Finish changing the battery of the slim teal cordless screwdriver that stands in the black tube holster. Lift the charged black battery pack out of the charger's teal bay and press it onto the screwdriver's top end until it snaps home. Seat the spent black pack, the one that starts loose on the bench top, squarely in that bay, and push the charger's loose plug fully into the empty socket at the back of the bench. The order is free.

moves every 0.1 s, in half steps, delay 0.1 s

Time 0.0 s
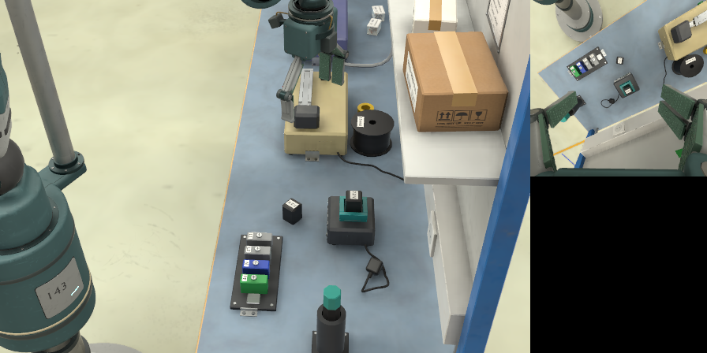C542 R520723563500600500557500582164e371594538

hold
R500506500
R500518500e500518500
R500534500e500536500
R500548500e502544501
R500550500e504542501
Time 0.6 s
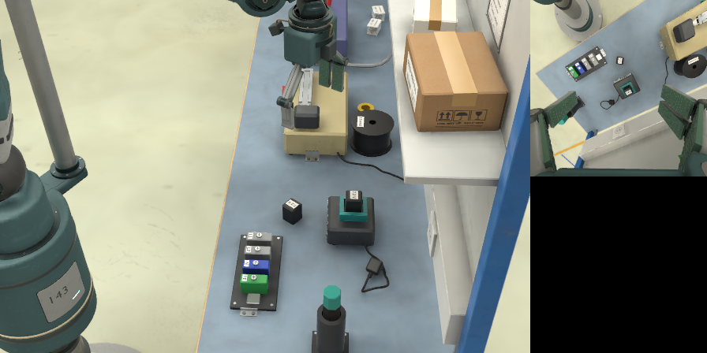C542 R520729563500600500557500582164e371598538

R500546500e503540500
R500538500e500540500
R500532500e497540500
R500522500e494536498
R500510500
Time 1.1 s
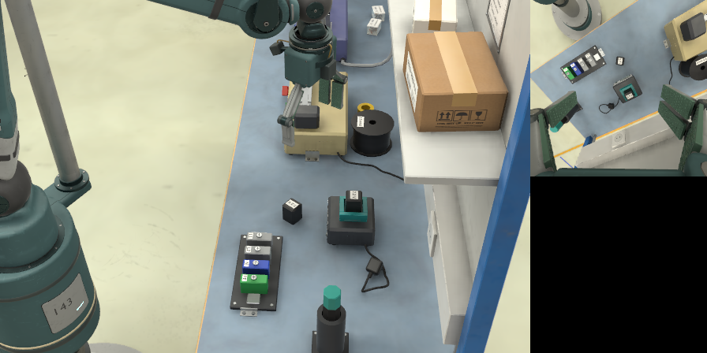C542 R520740563500600500557500582164e372609538

hold
hold
hold
hold
R518516498500492500460
R540536496500484500460
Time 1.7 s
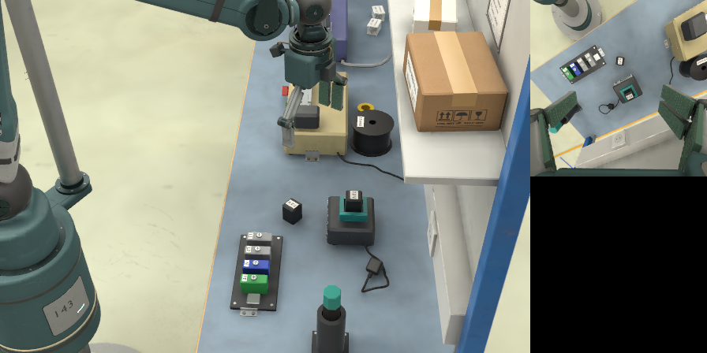C542 R520741563500600500557500582164e371611538

R556552494500476500460
R563558494500472500460
R571564494500470500460
R569566493500470500460
R561572494500470497460
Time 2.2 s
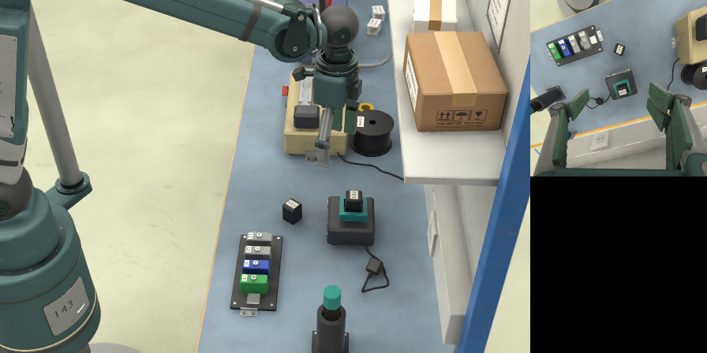C542 R535755561499600500536500593124e391616540

R550578496500470497460
R531576498500474497500
R517568497498480499500
R506552499498486499460
R500536500501492498472
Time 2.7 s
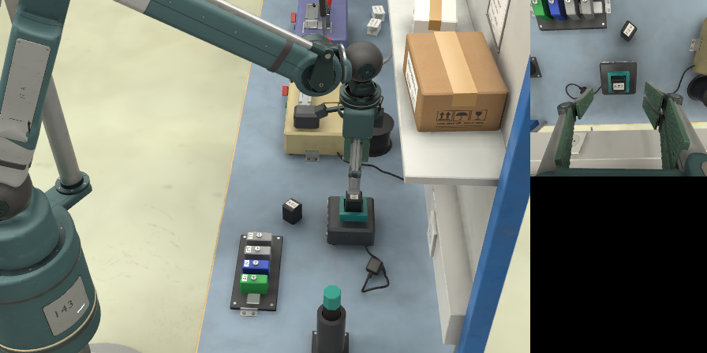C542 R547775560499600500511500599098e410624542

R497516500
R500504500500500500500
hold
hold
R500500500
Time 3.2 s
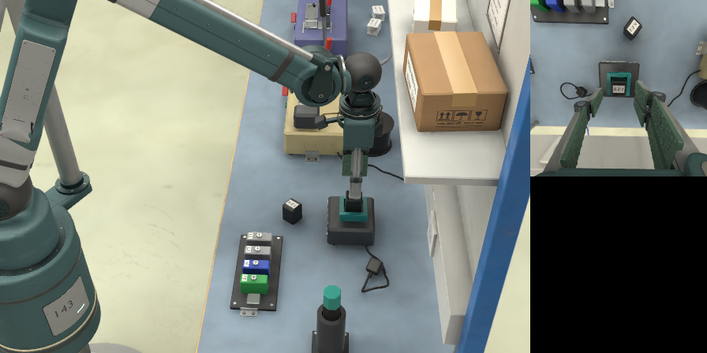C542 R547780560500600500507500600070e412625542

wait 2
R500522500
R500544500
R503552500
R501548498
R500538500
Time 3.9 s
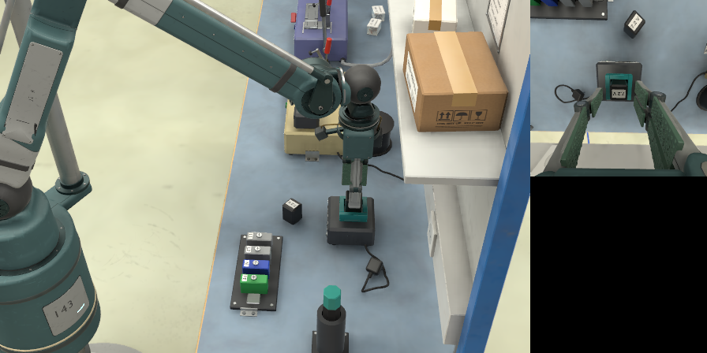C542 R547789560500600500507500600070e416627543

R500524500
R500512500
hold
hold
hold
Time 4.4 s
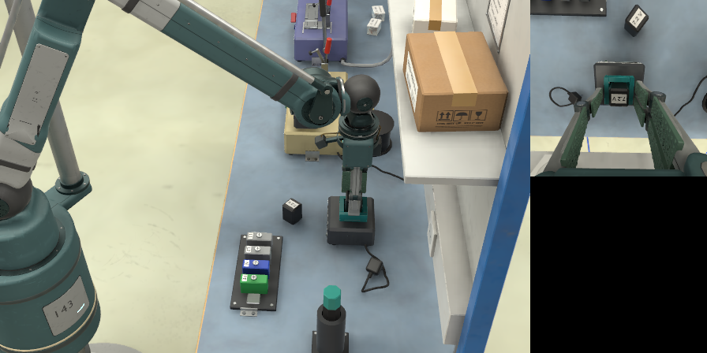C542 R547794560500600500507500600070e420629543

R500500500500500500460
R500500500500500500460
R500500500500500500460
hold
R500500500500500500460
R500500500500500500461
R500496500
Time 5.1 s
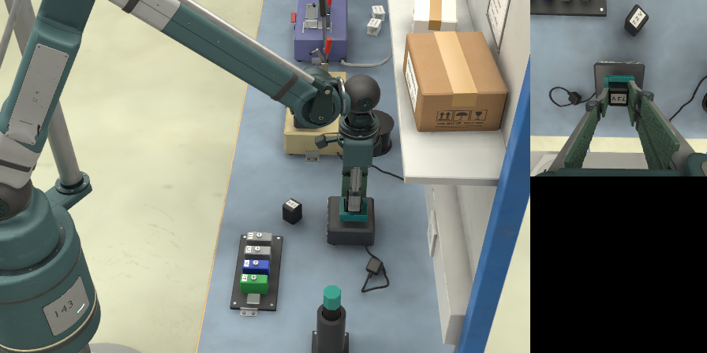C542 R547794560500600500507500600039e420629543

R500474500
R500446497
R498422486
R494412471
R488422447501502498500
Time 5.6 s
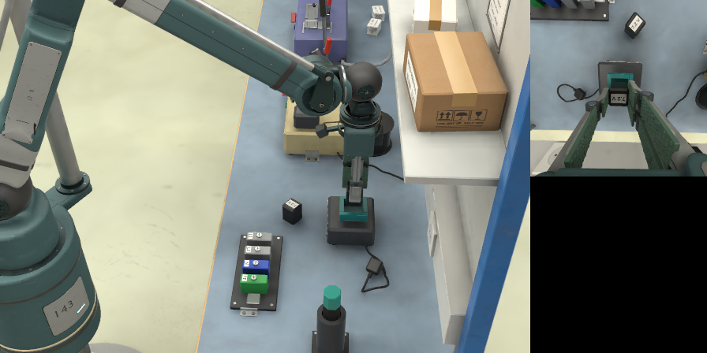C542 R547783559499600500508500600039e414626542

R484440427
R478454410498504499500
R477466405
R478472403497502500500
R478472403
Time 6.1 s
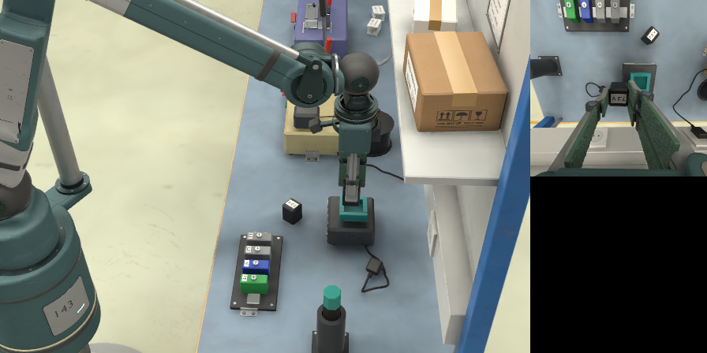C542 R542767539501600501510499600039e401620535

R477470402496502502500
R477472402
R478472403497504500500
R478470403
R478472403
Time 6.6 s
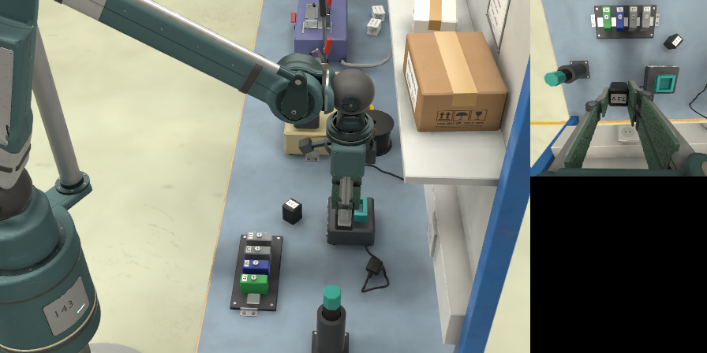C542 R536759512500600502512498599039e393617528

R477476402494502501500
R478482400
R477488402496502502500
R480498412497502500500
R483508424
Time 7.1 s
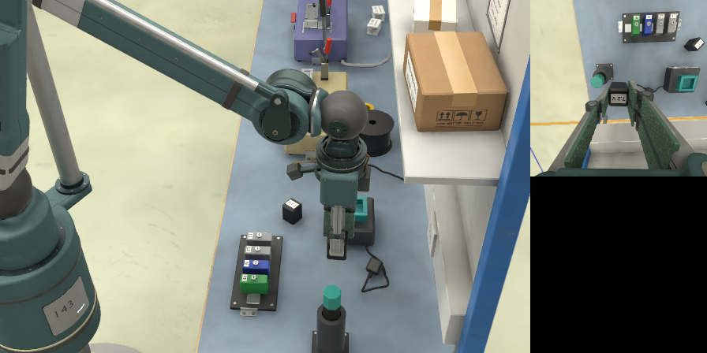C542 R530753485500600502514498599039e388616522

R488518445
R493522465
R498514486
R500504497
hold
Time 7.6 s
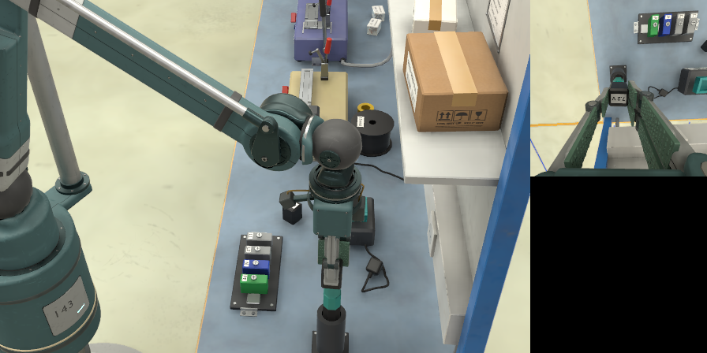C542 R528757472500600501514499599039e389616519

hold
R502510501
R502522501
R500526500
R500524500
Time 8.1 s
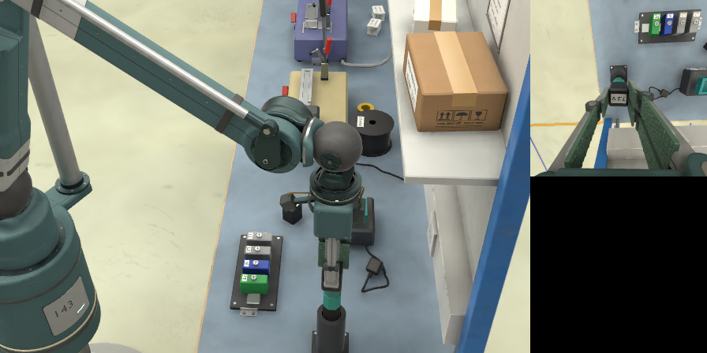C542 R528759472500600500514500599039e391617518

R500518500
R500514500
R500510500
R500510500
R500514500
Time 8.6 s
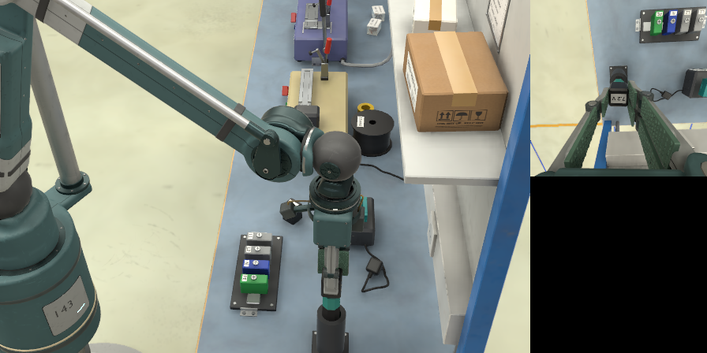C542 R528764472500600500514500599039e393618518

R500516500
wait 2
R500520500
R500522500
R502524501
R503526500
hold
R500518500
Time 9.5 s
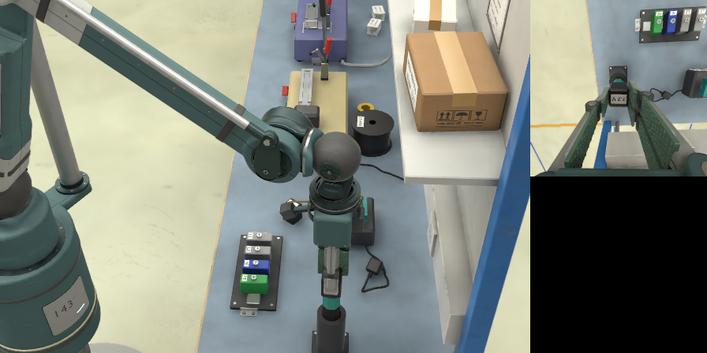C542 R528765472500600500514500599039e393618517

hold
hold
R500508500
R500502500
hold
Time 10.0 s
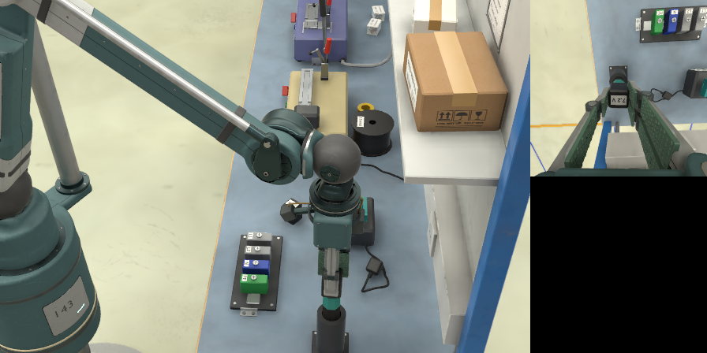C542 R528765472500600500514500599039e393618517

hold
R500502500499502502516
hold
R500502500500500500500
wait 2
R500500500
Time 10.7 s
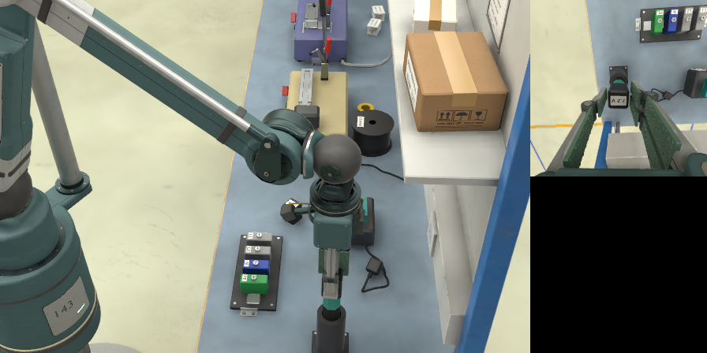C542 R528765472500600500515500599055e393618517

R500492500
R500480500
R500466500
R500456500
R500458500
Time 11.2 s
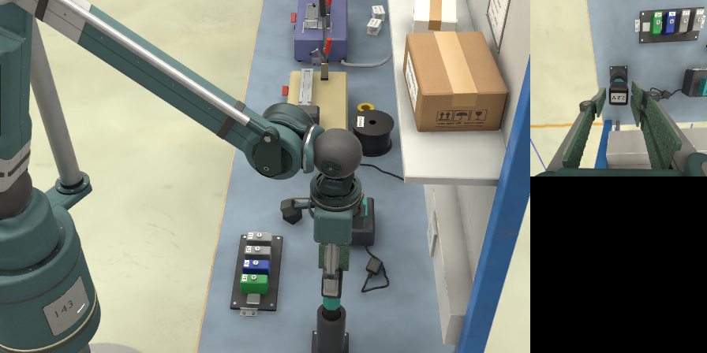C542 R528761472500600500515500599055e391617518

R500470500
R500484500
R500494500
hold
hold
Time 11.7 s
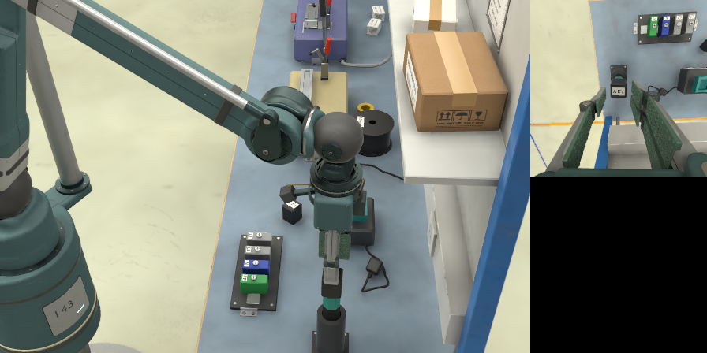C542 R528754472500600500515500599055e388616519

hold
R500500500500500500460
R500500500500500500460
R500500500500500500460
hold
R500500500500500500464
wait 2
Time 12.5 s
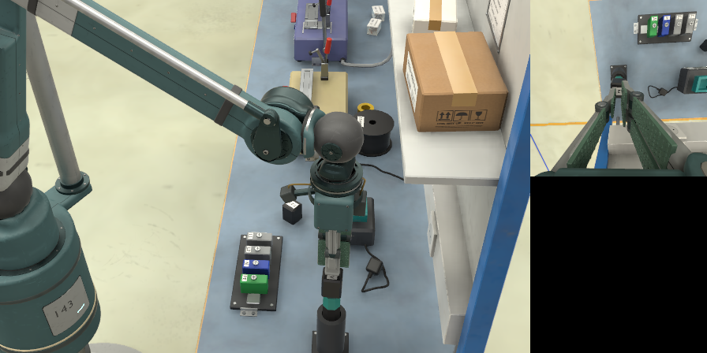C542 R528754472500600500515500599004e388616519

hold
R500506500
R500514500
R502518501
R502520501
R500520500
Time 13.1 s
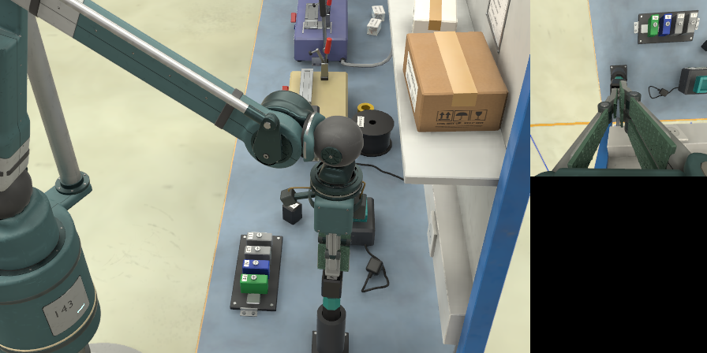C542 R528756472500600500515500599004e389616519

R500518500
R501524498
R501526498
R501518498
R501498498
R500490500
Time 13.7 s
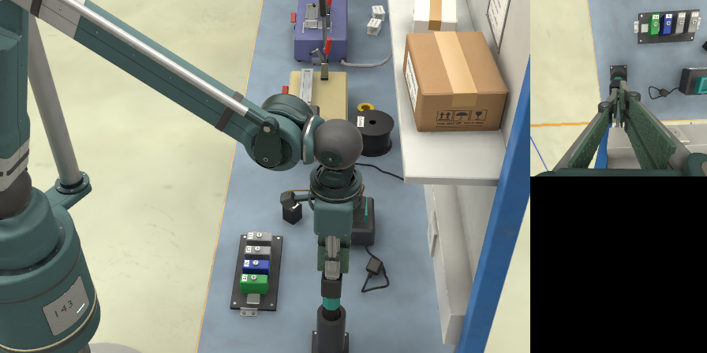C542 R528757472500600500515500599003e390617519

R500490500
hold
R500498500
hold
hold
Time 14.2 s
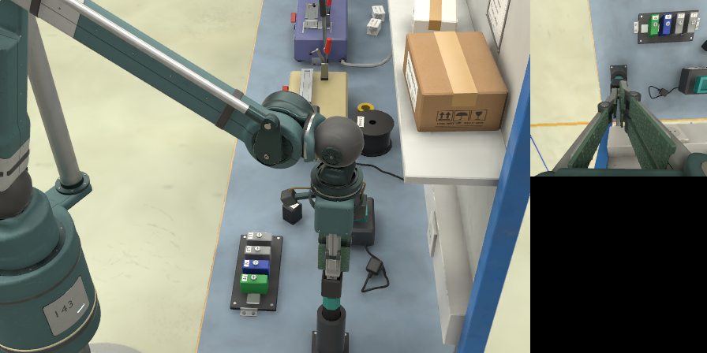C542 R528756472500600500515500599004e389616519

hold
hold
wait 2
R500502500
R500512500
R500522500
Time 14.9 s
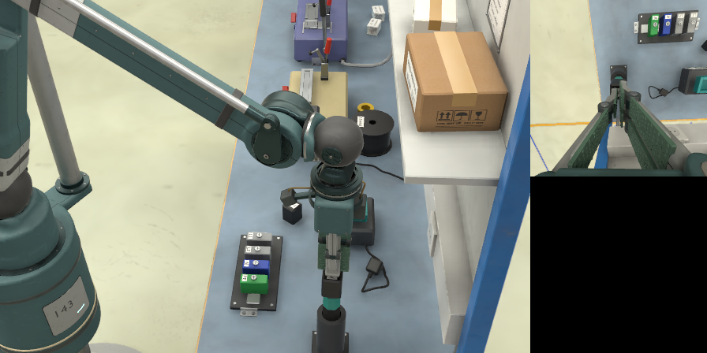C542 R528756472500600500515500599004e389616519

R500526500
R500530500
R501534498
R503532500
R503512500
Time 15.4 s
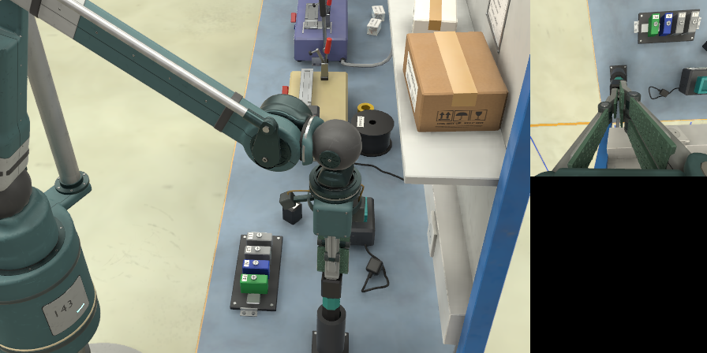C542 R528758472500600500515500599003e390617518

R501492498
R500486500
hold
hold
hold
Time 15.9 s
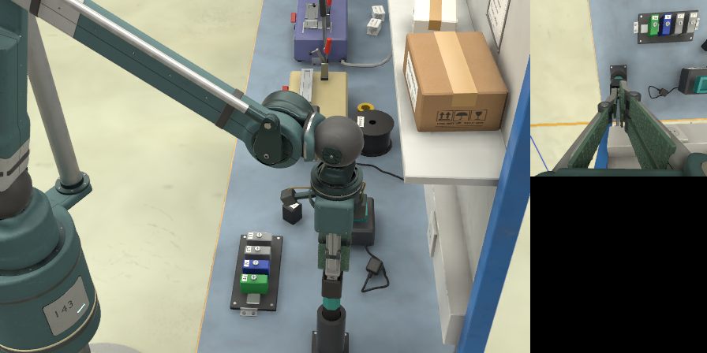C542 R528756472500600500515500599004e389616519

R499474509500494500540
R496454522500486500540
R489462556500480500540
R488484585500476500540
R485500603500474500540
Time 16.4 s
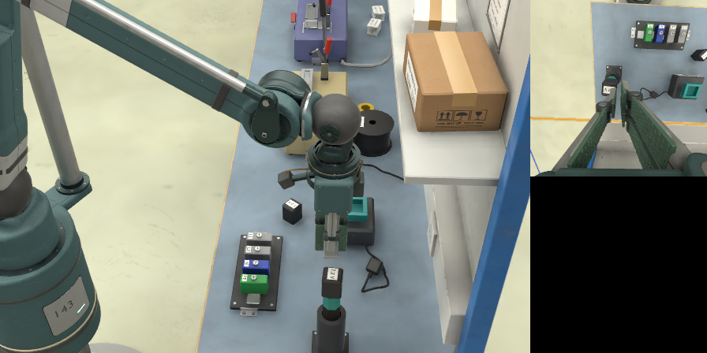C542 R527749481500600500503500600018e385615522

R485514603502474501540
R485526603502474501526
R486532598503476500500
R487540597504476501500
R487544594504474501500
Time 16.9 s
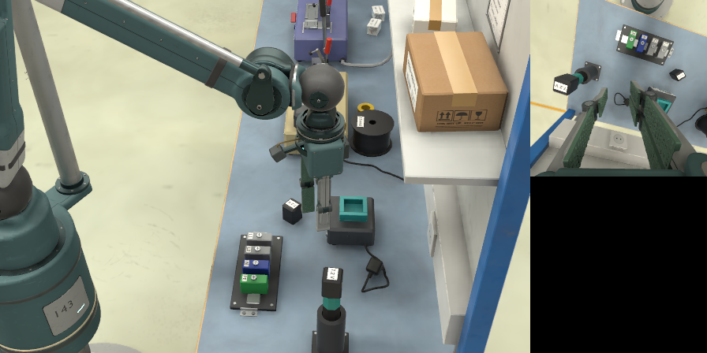C542 R522754509500600498479502598058e379613529

R486546596504474501500
R486544596504474501500
R487544594504476501500
R487544594503476502500
R486544596503474502500
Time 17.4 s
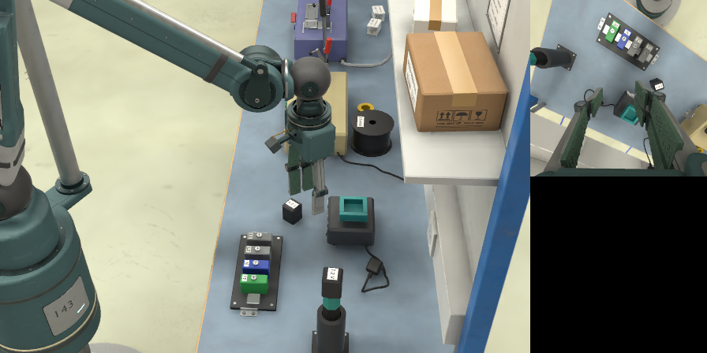C542 R518767535500600498456502590069e380613533

R486546596504474501500
R484544594504476501500
R485546593504476501500
R487556587504476501500
R488566575504476501500
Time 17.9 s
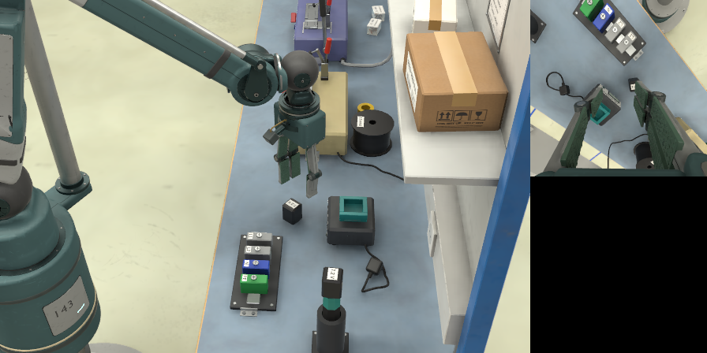C542 R514780561501600498436502577069e385615540

R486572554503478502500
R485570531503482502500
R486556517504490501500
R486536509504496501500
R492516504
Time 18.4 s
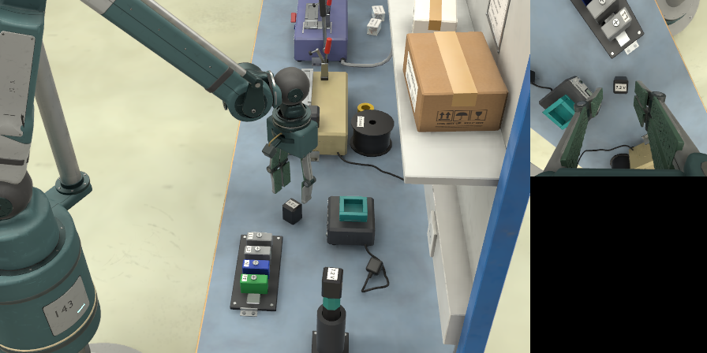C542 R510797572501600499425501566069e396618545

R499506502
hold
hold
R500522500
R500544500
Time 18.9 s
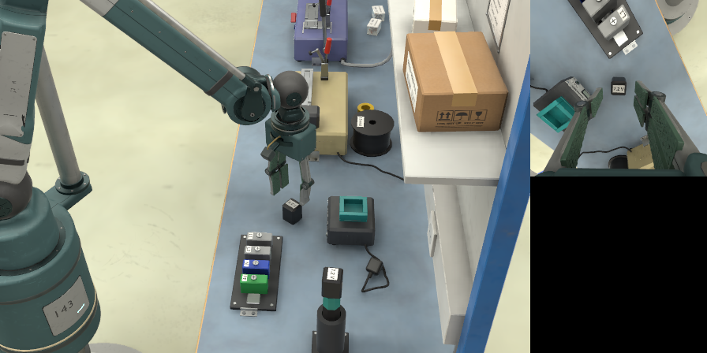C542 R509799572500600500424500565069e397619546

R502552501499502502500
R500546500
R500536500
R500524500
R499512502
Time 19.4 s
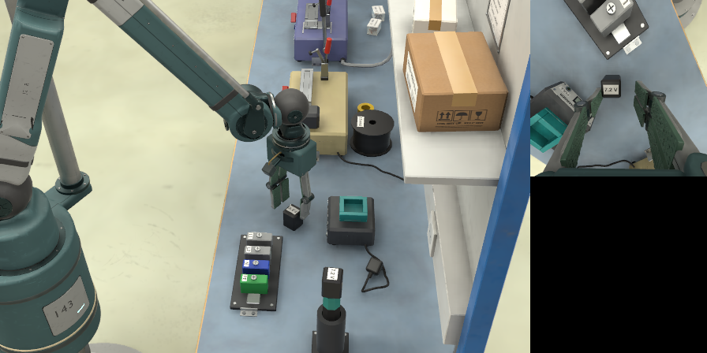C542 R509811572500600500425500566070e407623548

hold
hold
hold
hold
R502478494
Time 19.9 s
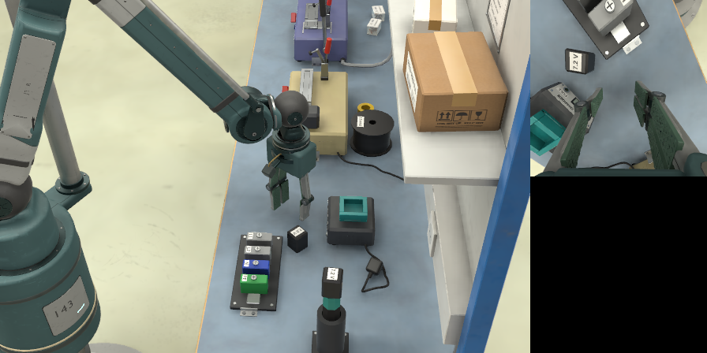C542 R509812572500600500425500566069e409624548

R502452484500502500500
R502438467501504498500
R506438447501508498500
R506458426500512500500
R508488417498516499500
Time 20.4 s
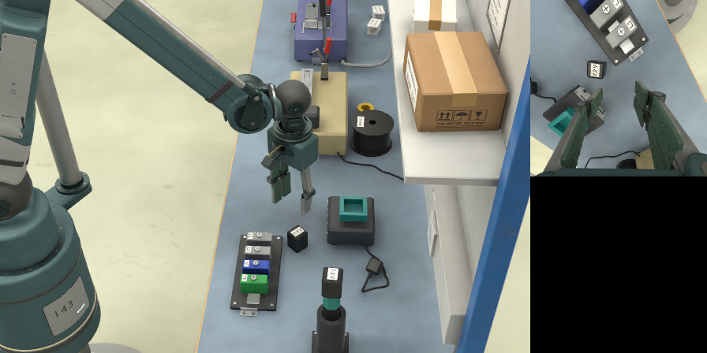C542 R510798563500600501428499569069e399619544

R509520423498514499500
R506544440498512499500
R506556465
R500552486
R500540497
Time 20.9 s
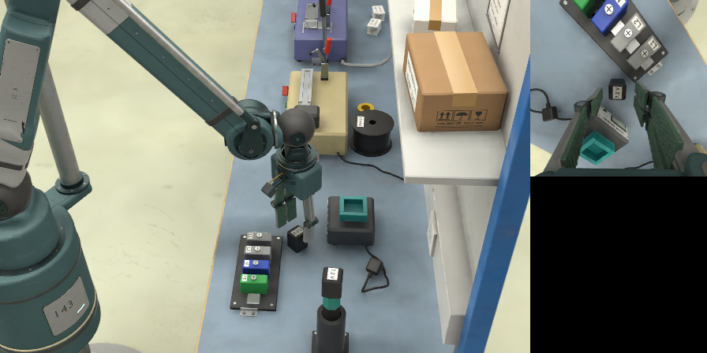C542 R512807548500600502435499576069e404621538

R500524500
R500512500
hold
hold
hold
R500500500499502502460
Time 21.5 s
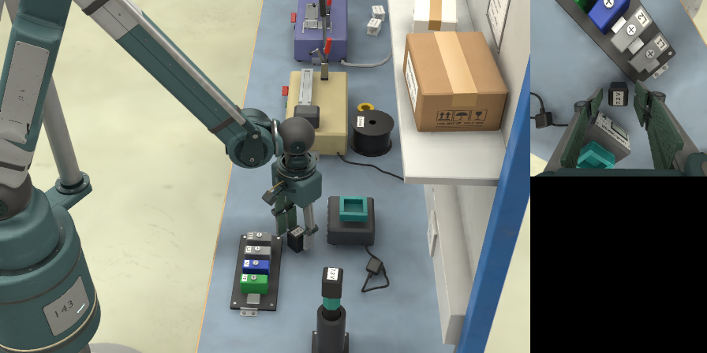C542 R512812548500600500435500576069e409623539

R500500500500502500460
R500500500500500500460
R500500500500500500460
R502500501500500500460
R500500500500500500490
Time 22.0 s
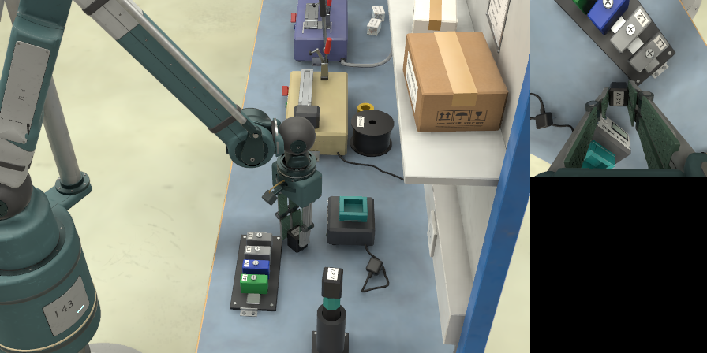C542 R512812548500600500436500577039e409624539

R500496500500498500490
R500476500500496500490
R500452500500492500500
R498430499500482500500
R502420501501472498500
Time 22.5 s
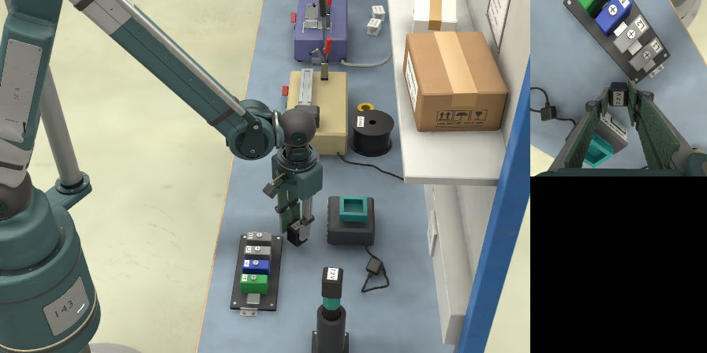C542 R512804548499600500432500573039e405622539

R509420504501468498500
R521424508500466500500
R541438515500466500500
R559454520500468497500
R571472524500468497500
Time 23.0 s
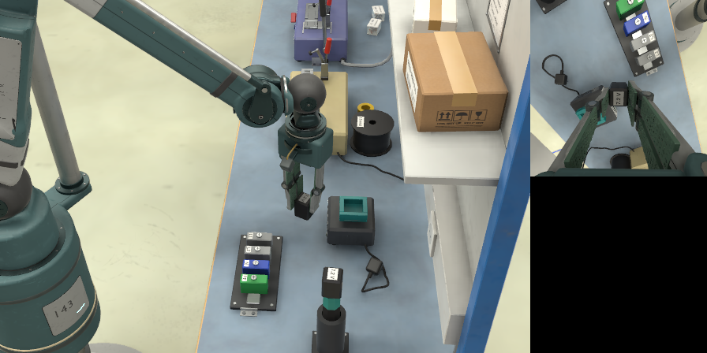C542 R518784550499600500413499549039e393617538

R577486526501468498500
R581496528501468498500
R578498529501468498500
R570500526501470496500
R559506520502474497500
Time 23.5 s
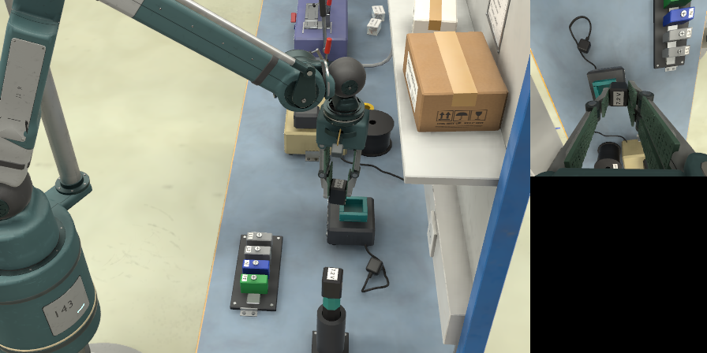C542 R539781558498600499402498520039e406622541

R541514515502482497500
R524522507500488497500
R509514501500494497500
R503504500
hold
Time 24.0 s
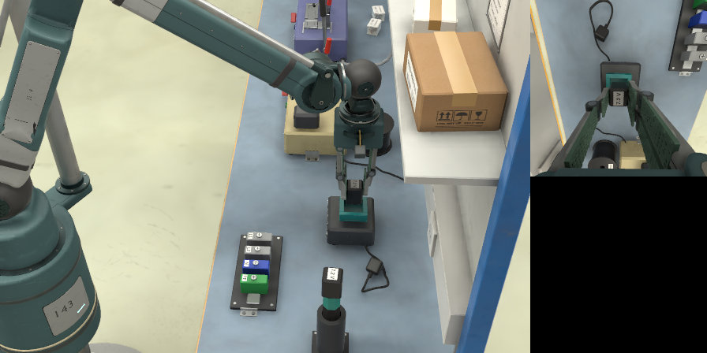C542 R547785560500600500400500507039e414626543

hold
R500510500
R500520500
R500526500
R500528500
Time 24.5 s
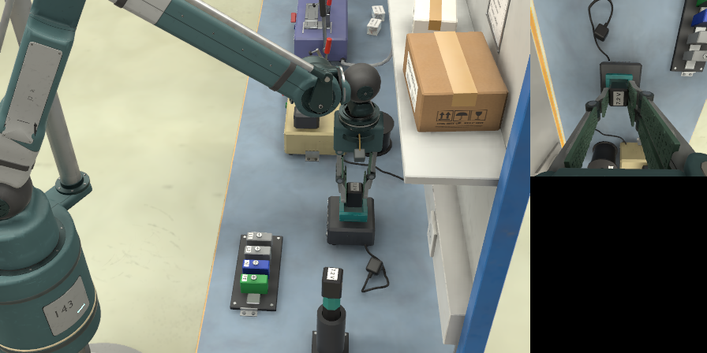C542 R547788560500600500400500507039e415627543

R500526500
R500520500
R500516500
R500512500
hold
